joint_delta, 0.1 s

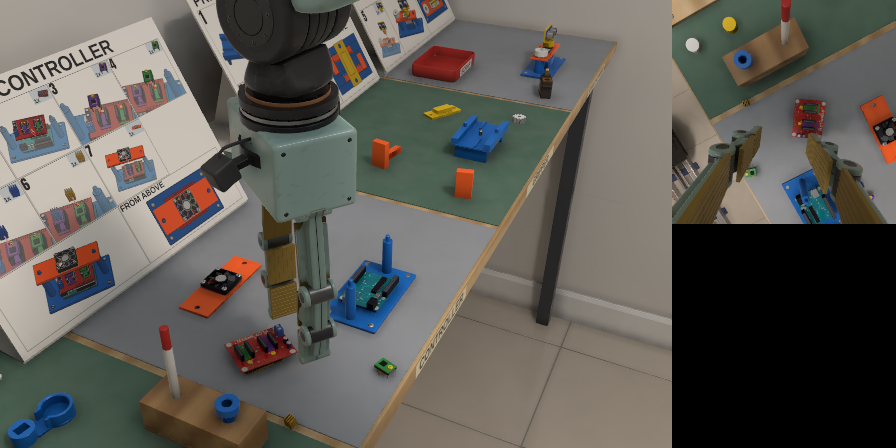R joints 10 59 70 0 51 -64, 994 -162 72, 1 0 -100, 81 -58 0, 70. Torso joints 197. Camera 661 365 587, 40 -74 -54, -88 -47 -1

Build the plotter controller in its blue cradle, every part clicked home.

R495535420496549487500
